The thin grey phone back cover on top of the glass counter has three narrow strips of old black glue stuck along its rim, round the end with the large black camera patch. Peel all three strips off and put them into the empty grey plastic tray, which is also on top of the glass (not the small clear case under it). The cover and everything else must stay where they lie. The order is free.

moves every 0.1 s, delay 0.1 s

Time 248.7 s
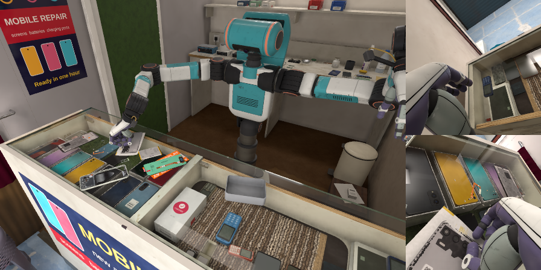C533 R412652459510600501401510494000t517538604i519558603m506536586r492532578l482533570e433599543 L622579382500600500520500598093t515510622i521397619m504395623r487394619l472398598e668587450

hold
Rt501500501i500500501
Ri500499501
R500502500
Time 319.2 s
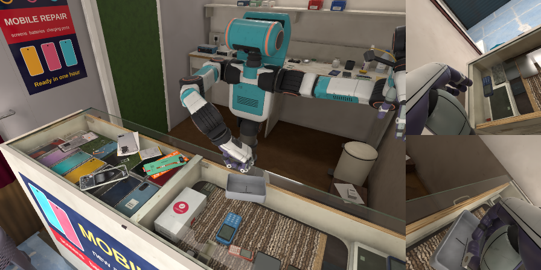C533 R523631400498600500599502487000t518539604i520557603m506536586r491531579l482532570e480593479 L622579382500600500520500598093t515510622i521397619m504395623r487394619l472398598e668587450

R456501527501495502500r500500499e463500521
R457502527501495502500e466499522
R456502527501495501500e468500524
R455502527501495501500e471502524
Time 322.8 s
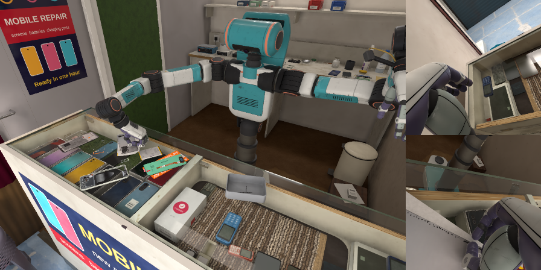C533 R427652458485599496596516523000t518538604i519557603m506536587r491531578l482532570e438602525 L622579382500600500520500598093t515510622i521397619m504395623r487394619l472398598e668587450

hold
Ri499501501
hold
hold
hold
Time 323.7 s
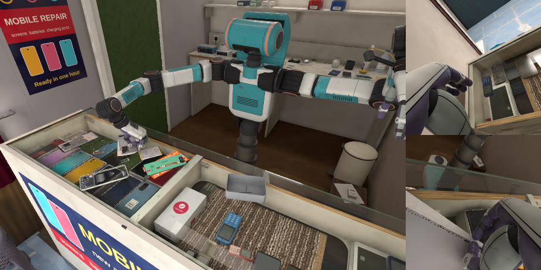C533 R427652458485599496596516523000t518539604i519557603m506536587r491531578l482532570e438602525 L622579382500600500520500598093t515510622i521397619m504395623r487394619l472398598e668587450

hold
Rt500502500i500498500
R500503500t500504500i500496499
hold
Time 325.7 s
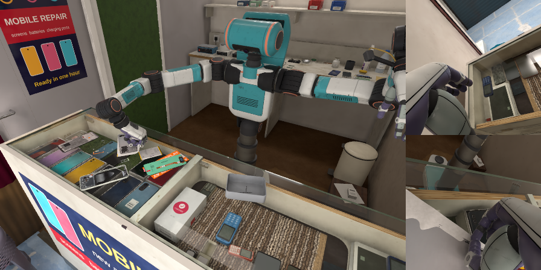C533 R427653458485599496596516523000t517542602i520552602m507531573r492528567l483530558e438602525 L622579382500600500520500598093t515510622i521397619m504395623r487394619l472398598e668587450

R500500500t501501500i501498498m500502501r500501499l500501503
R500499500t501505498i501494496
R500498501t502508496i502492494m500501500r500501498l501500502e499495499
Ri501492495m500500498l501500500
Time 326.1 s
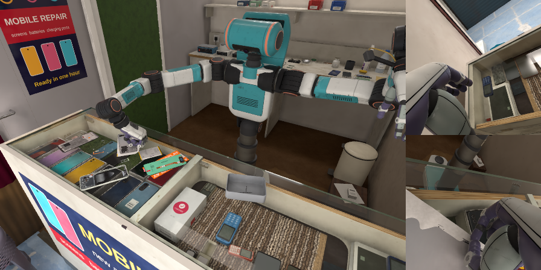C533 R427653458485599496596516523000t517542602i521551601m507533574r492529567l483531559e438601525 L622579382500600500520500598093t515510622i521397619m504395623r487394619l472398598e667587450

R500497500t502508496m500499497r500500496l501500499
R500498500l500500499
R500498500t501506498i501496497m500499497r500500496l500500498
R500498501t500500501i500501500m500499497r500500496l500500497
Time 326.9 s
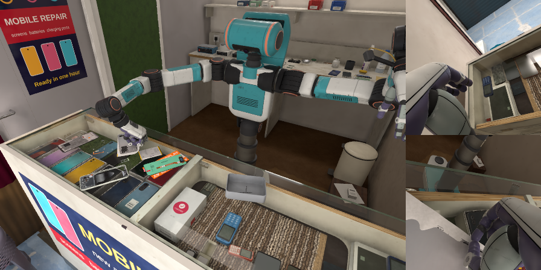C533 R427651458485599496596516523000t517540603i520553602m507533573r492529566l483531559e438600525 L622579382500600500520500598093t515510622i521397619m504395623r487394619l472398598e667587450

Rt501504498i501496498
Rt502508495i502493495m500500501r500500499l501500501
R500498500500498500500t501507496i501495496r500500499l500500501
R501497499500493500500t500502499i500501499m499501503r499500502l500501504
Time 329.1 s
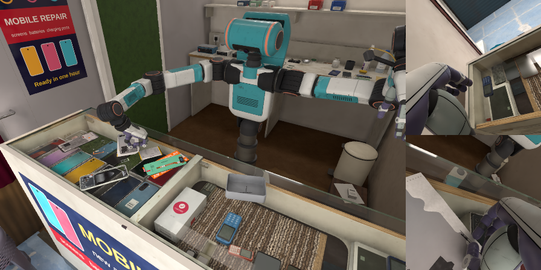C533 R428652456487599492586515549000t517538603i519558603m507536587r491532578l482532570e441601518 L622579382500600500520500598093t515510622i521397619m504395623r487394619l472398598e668587450

R500503501i499499501
hold
Rt500500501
Ri499501502
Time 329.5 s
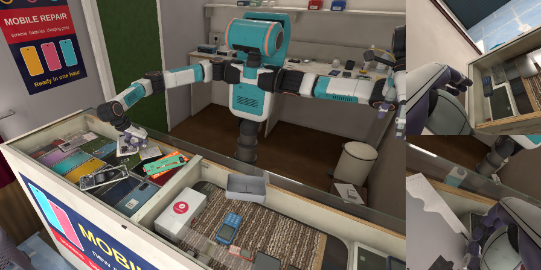C533 R428652456487599492586515549000t518539603i519556603m507536587r491532578l482532570e441601518 L622579382500600500520500598093t515510622i521397619m504395623r487394619l472398598e668587450

hold
Rt500499502
R499503500i499502502
hold
Rt500502501i500497500
R499504500t500504501i501496499
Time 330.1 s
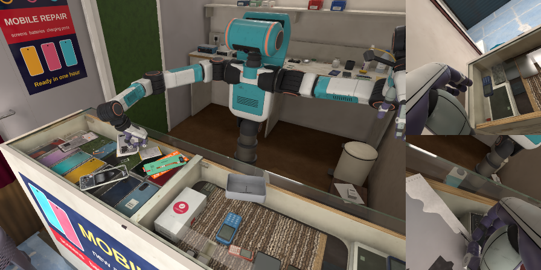C533 R428652456487599492586515549000t518539604i519556603m507536587r491532578l482532570e441601518 L622579382500600500520500598093t515510622i521397619m504395623r487394619l472398598e668587450

Ri501495499
Ri501495498
R500504501
Ri500499499
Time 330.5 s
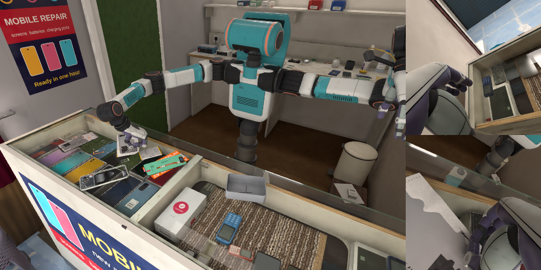C533 R428652456487599492586516549000t518541604i520553603m507536587r491532578l482532570e441601518 L622579382500600500520500598093t515510622i521397619m504395623r487394619l472398598e668587450

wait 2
Rt500502501
Ri500499500
hold
Rt500499500i500498499r500500499l501500500
Rt501502498i501495497m500499497r500499497l501500498
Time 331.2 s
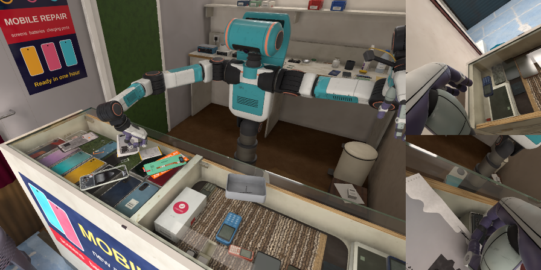C533 R428652456487599492586516549000t517542603i520554603m507536587r491532578l482532570e441601518 L622579382500600500520500598093t515510622i521397619m504395623r487394619l472398598e668587450

Rt501505496i502492494m500498496r500499496l502499496
Rt501508496i502491494m500498496r500499496
Rm500498496r500499496l502499496
Rm500498496r500499496l501499496
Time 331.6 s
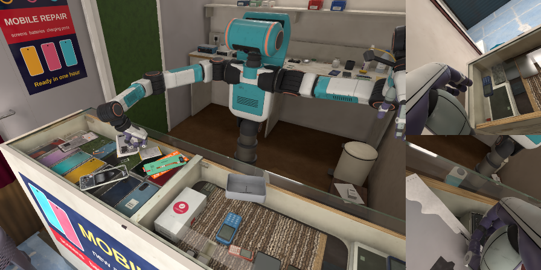C533 R428653456487599492586515549000t517542602i520552601m507534583r491531575l483531566e441601518 L622579382500600500520500598093t515510622i521397619m504395623r487394619l472398598e668587450

Rm500498496r500499496l501499496
Rm500499496r500499496l501499496
Rm500499496r500499496l501500497
Rm500499496r500499496l501500497
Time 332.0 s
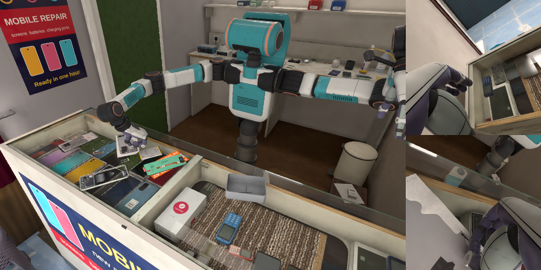C533 R428653456487599492586516549000t517542602i520552602m507532578r492529571l484530561e441601518 L622579382500600500520500598093t515510622i521397619m504395623r487394619l472398598e668587450

Rm500499496r500499496
Rm500499496r500500496l500501498
Rm500500497r500500496
Rm500500497r500500496l500501499
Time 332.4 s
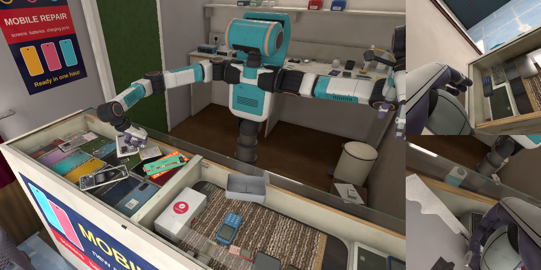C533 R428653456487599492586516549000t517542602i520552602m507531573r492529566l483531557e441601518 L622579382500600500520500598093t515510622i521397619m504395623r487394619l472398598e667587450

Rm500501498
Rm500501498r500500497
Rm500501498
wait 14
R499503501500506500500
R499503500500512500500
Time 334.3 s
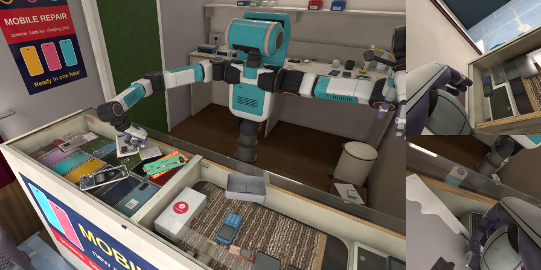C533 R428653456486599493587516546000t517542602i520552602m507533570r492528564l483531556e441601519 L622579382500600500520500598093t515510622i521397619m504395623r487394619l472398598e668587450

R499503500500514500500
R499503500500514500500
R500503501500514500500t501506498i501494496
R499502501500513500500t501503500i501496498m500500502r500501499l501500502e496499508
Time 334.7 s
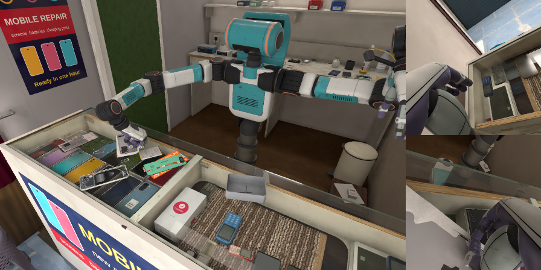C533 R428653456485599496595516527000t517542601i520551602m507533570r492528564l483531556e440602522 L622579382500600500520500598093t515510622i521397619m504395623r487394619l472398598e668587450

R499502501500508500500t501502500i500497498m500500505r500501502l500500504
Rt501503500l500500505
Rt501504499i500496497m500501504r499500502
Ri501495497
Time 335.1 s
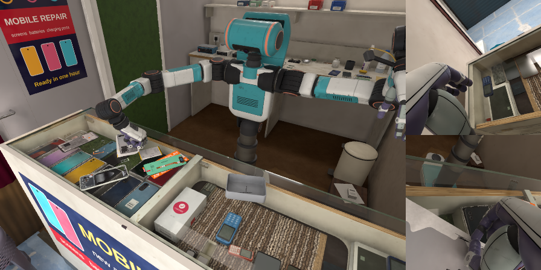C533 R428653456484599497597516520000t517542602i520552602m507533575r492529567l483531560e439601523 L622579382500600500520500598093t515510622i521397619m504395623r487394619l472398598e667587450

Rt501505498m500501500r500500499l501500501
Ri501494496m500500499r500500498l501500500
Rt502506498m500499498r500500497
Rt502507497i501493495m500499498r500500497l501500499
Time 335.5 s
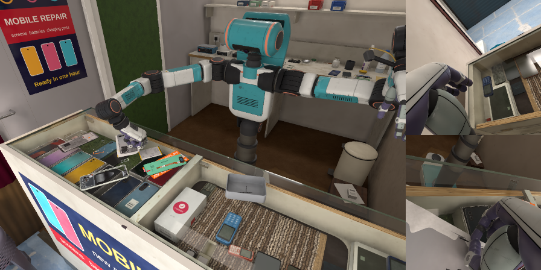C533 R428653456484599497597516520000t517542601i522551601m507533574r492529567l483531560e439601523 L622579382500600500520500598093t515510622i521397619m504395623r487394619l472398598e667587450

Ri500493495m500499497r500500496l501500499
Rt502507497m500500497l501500499
R500502500500498500500l501500499
R500501500500495500500
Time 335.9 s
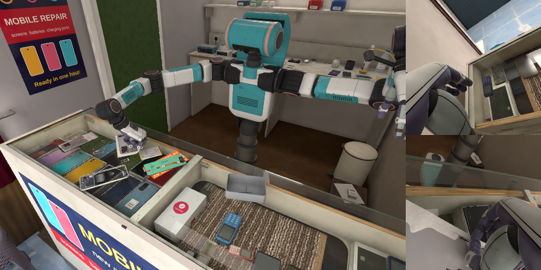C533 R428653456484599496596516521000t517542601i520551601m507533571r492529565l483531558e439601523 L622579382500600500520500598093t515510622i521397619m504395623r487394619l472398598e667587450

R500500500500494500500t502508497m500500499
R500499501500493500500
R500498501500494500500r499500498
R500498500500495500500
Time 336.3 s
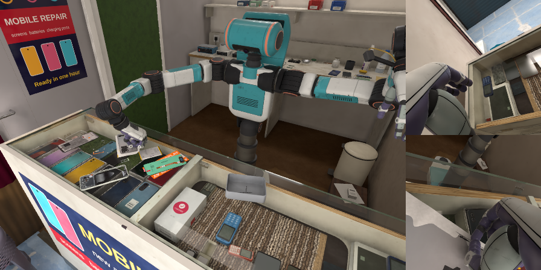C533 R428652456485599495594516530000t517542602i520551601m507533570r492529565l483531557e440601521 L622579382500600500520500598093t515510622i521397619m504395623r487394619l472398598e667587450

R501497500500495500500t502508496
R501497500500495500500
R500497501500496500500
R500498501500496500500t501505498i501495497m500499498r500500497l500500498
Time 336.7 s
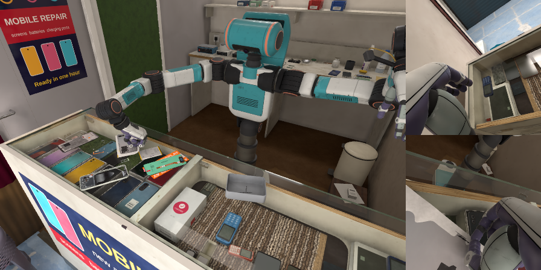C533 R428651456485599494592516537000t517542602i520551602m507533570r492529564l483531557e440601520 L622579382500600500520500598093t515510622i521397619m504395623r487394619l472398598e667587450

R500498500500497500500t500499500i500500499
R500499500m500500502r500501500l501500502
Rt501499500m500501505r499501503l501500505
Rm500501507r499501505l501500506
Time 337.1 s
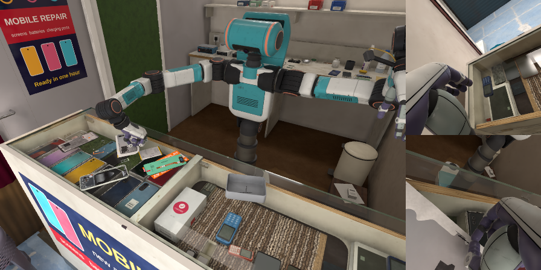C533 R428651456485599493591516539000t517540603i520553602m507532571r492529564l483531557e440600520 L622579382500600500520500598093t515510622i521397619m504395623r487394619l472398598e667587450

Rt501501500m500501506l501501505
Rr500500502l501501504
Rr500500501
Rm499500501
Rl501500502
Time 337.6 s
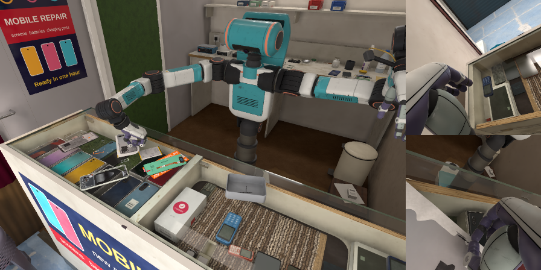C533 R428651456485599493591516539000t517540603i520553601m507533578r492530570l483531563e440600520 L622579382500600500520500598093t515510622i521397619m504395623r487394619l472398598e667587450

Rm500500501
hold
R500499501500499500500i500499500m500501501r499500500
R500497503500498500500t500500501i500501500m500501503r500500502l500500502
R499496504500497501500t500498501i499504502m499502507r500501503l500501504
R498497506499496501500i499504502m499502508r500502504l500501505
R499499506499496501500m500502506r500501503
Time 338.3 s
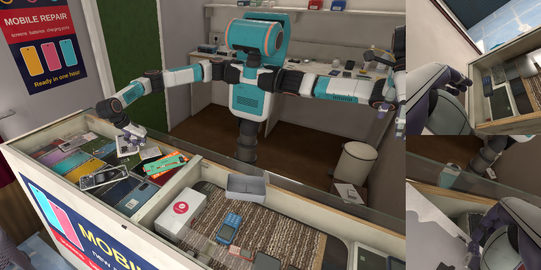C533 R427650457485599493589517542000t517540604i519555603m506534582r492530573l482531565e440600521 L622579382500600500520500598093t515510622i521397619m504395623r487394619l472398598e667587450

R499501506500496501500r499501503
R499502504500497501500i500501500m500501501l500501502
Rr500500502l500501502
R500500501l500501502
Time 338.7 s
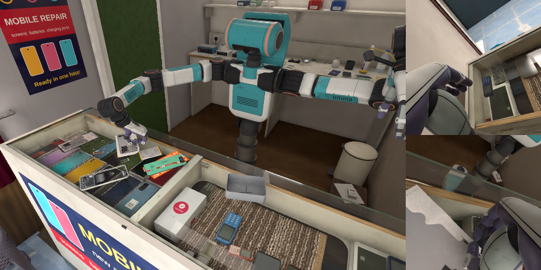C533 R427651459484598491587518547000t517538604i519557604m506536587r491532577l482532568e439600523 L622579382500600500520500598093t515510622i521397619m504395623r487394619l472398598e667587450

hold
Rl500500502
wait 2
R500501500
R500503500
R500504500
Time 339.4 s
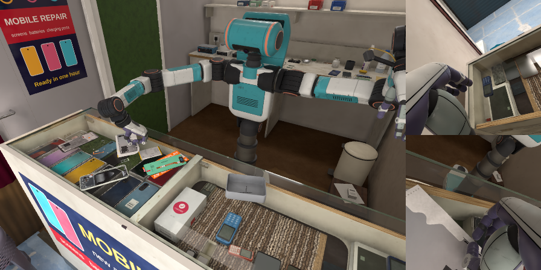C533 R427651459484598491587518547000t517538604i519558604m506536587r492532578l482532571e439600523 L622579382500600500520500598093t515510622i521397619m504395623r487394619l472398598e667587450

R500503500
R500503500
R500504501
hold
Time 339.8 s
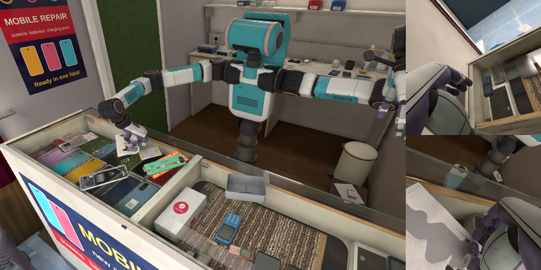C533 R427652459484598491587518547000t517538604i519557603m506536587r492532578l482532571e439601523 L622579382500600500520500598093t515510622i521397619m504395623r487394619l472398598e667587450

hold
hold
Rt500500501
hold
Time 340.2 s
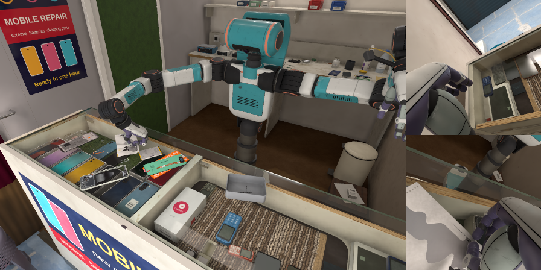C533 R427652459484598491587518547000t517539603i519557603m506536587r492532578l482532571e439601523 L622579382500600500520500598093t515510622i521397619m504395623r487394619l472398598e668587450

Ri499501502
Rt500500502
Ri499502502
R499503500
hold
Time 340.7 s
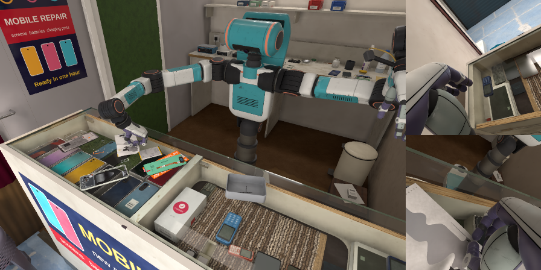C533 R427652459484598491587518547000t517539603i519557603m506536587r492532578l482532571e439601523 L622579382500600500520500598093t515510622i521397619m504395623r487394619l472398598e668587450

Rt500499502
Ri499502502
Rt500498502
Rt501498502i499503502
hold
Rt501497502
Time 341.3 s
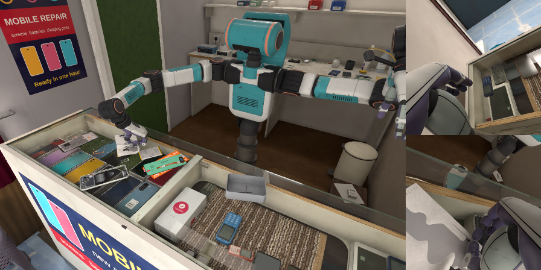C533 R427652459484598491587518547000t517540604i519557603m506536587r492532578l482532571e439601523 L622579382500600500520500598093t515510622i521397619m504395623r487394619l472398598e667587450

hold
hold
hold
hold
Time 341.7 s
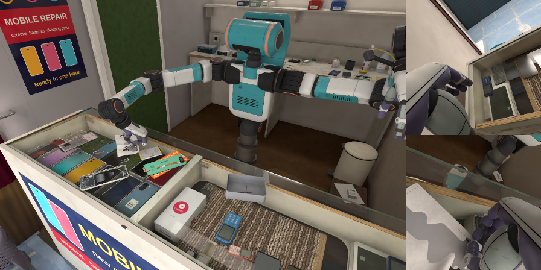C533 R427652459484598491587518547000t518539604i519557603m506536587r492532578l482532571e439601523 L622579382500600500520500598093t515510622i521397619m504395623r487394619l472398598e667587450

Rt500497502
hold
hold
Ri499504503
hold
hold
Rt500498501
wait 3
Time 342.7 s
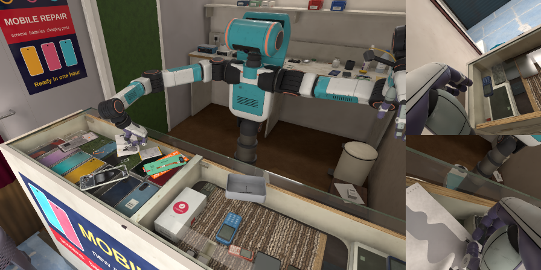C533 R427652459484598491587518547000t518538604i519557603m506536587r492532578l482532571e439601523 L622579382500600500520500598093t515510622i521397619m504395623r487394619l472398598e667587450

Rt500499500i499505503
Ri499502502
Rt499504500i500497500
R500505500t500504500i501496499
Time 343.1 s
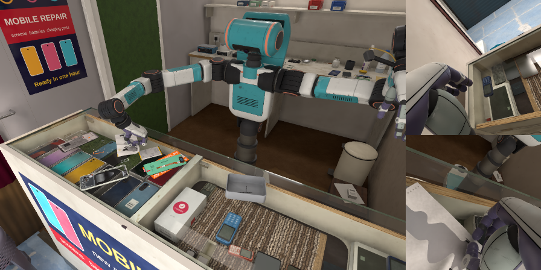C533 R427652459484598491587518547000t518538603i519556603m506536587r492532578l482532571e439601523 L622579382500600500520500598093t515510622i521397619m504395623r487394619l472398598e667587450

Ri501496499
R499504501t500503501i500500501
Ri500501500
hold
